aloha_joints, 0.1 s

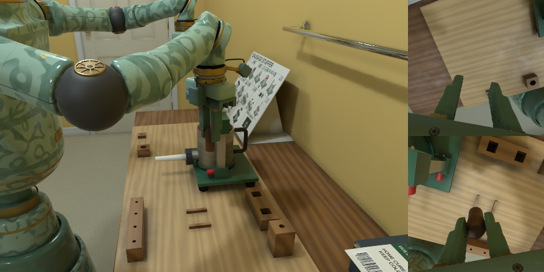R joints 79 33 -68 91 119 -126 -113, 525 -179 209, 1 1 -100, 51 -86 0, 24. L joints 88 48 -71 90 130 -128 -126, 524 298 265, 0 0 -100, -52 -85 0, 36. Torso joints 341. Base. Camera 412 -822 485, 14 91 -39, 99 -15 -1
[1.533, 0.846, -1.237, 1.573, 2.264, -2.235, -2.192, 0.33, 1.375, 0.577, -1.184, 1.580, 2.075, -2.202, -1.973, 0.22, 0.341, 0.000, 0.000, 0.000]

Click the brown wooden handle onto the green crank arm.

[1.533, 0.847, -1.237, 1.573, 2.265, -2.235, -2.192, 0.33, 1.545, 0.544, -1.232, 1.533, 2.264, -2.288, -1.885, 0.13, 0.341, 0.000, 0.000, 0.000]
